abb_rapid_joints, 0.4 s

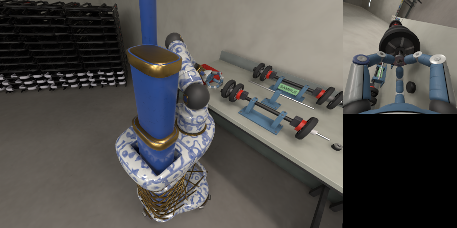R joints -69 64 -42 94 -27 88 -45, 429 70 889, -4 -99 -10, 1 10 -100, 23, tips 0 -21 132, 17 9 132, -16 9 132. Torso joints 441. Base. Camera -374 -279 1357, 53 51 -68, 73 -68 5
MoveAbsJ [-69.3,63.8,-41.9,94.2,-27.1,88.2,-45.5], vmax, fine, tool0;
g_MoveTo 23.3;
Set_thumb [0.0,-20.9,132.5];
Set_index [17.1,9.1,131.7];
Set_middle [-16.4,8.9,131.9];
Set_torso [440.8];
Set_base [0.0,0.0,0.0];

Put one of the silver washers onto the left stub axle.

MoveAbsJ [-69.0,65.4,-41.8,94.2,-27.7,88.5,-45.0], vmax, fine, tool0;
g_MoveTo 8.4;
Set_thumb [0.0,-18.6,131.0];
Set_index [14.7,7.0,130.4];
Set_middle [-12.9,7.1,129.9];
Set_base [0.0,0.1,0.0];
